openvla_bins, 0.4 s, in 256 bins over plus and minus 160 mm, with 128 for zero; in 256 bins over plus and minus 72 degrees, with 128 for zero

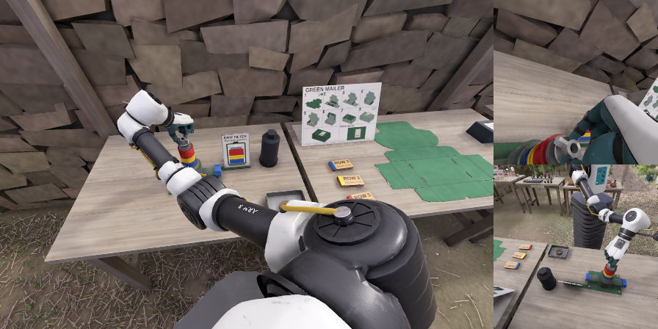R -242 -98 751, 0 67 74, 41 -68 61, 11, tips 16 27 124, 16 62 126, 7 45 63, -10 43 56, -22 42 51. Head -45 47. Camera 737, 0 -67 -74

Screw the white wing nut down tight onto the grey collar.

144 155 101 128 128 128 81 127 121 128 127 138 128 128 128 134 128 126 135 128 126 133 128 128
